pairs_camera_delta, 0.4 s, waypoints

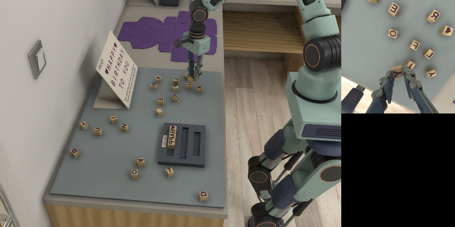R 97 -162 1541, -1 75 66, -65 -51 57, 23. Base. Camera 1793, 1 -76 -65

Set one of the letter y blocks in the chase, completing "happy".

position x=-31 y=+72 z=-85 rotation rx=-0.8 ry=+31.4 rz=+27.3 grip=-9 | base forward=+0 left=+0 turn_left=+0.0
